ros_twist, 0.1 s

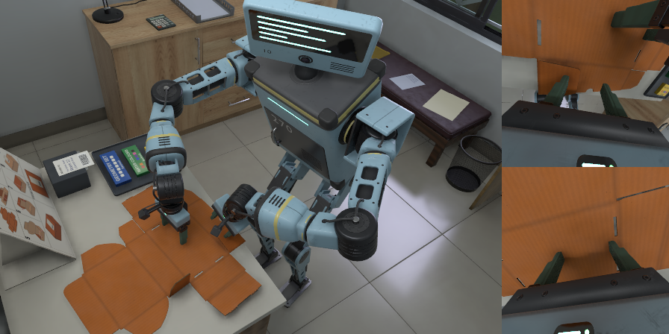R 556 -52 15, 0 0 -100, 0 -100 0, 84. L 446 41 45, 1 -39 -92, 0 -92 39, 60. Base. Camera 955 610 1081, -52 -48 -71, -73 68 8

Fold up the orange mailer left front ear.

right_twist: {linear: {x: 0.008, y: 0.001, z: 0.020}, angular: {x: 0.00, y: 0.00, z: 0.00}}
right_gripper: {position: 0.084}
left_twist: {linear: {x: 0.006, y: -0.002, z: -0.003}, angular: {x: 0.00, y: 0.00, z: 0.00}}
left_gripper: {position: 0.060}
cmd_vel: {linear: {x: 0.000, y: 0.000}, angular: {z: 0.00}}
